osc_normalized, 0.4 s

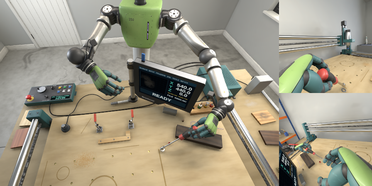R 652 2 387, -29 69 -66, 91 42 4, 41, tips 15 19 125, 21 75 125, 4 74 126, -12 75 122, -27 76 110. L 753 366 215, 30 -71 -63, -86 9 -51, 23, tips 15 -26 124, 24 -64 125, 6 -64 125, -10 -43 56, -22 -42 51. Camera 1066 165 884, -60 -10 -79, -16 99 -1

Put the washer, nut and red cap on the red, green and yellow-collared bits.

[0.000, 0.000, 0.000, 0.000, 0.000, 0.000, 0.15, 0.000, 0.000, 0.000, 0.000, 0.000, 0.000, 0.000, 0.000, 0.000, 0.000, 0.000, 0.000, 0.000, 0.000, 0.000, -0.077, 0.046, -0.033, 0.035, -0.075, -0.012, 0.82, 0.000, 0.000, 0.000, 0.000, 0.000, 0.000, 0.000, 0.000, 0.000, 0.000, 0.000, 0.000, 0.000, 0.000, 0.000]
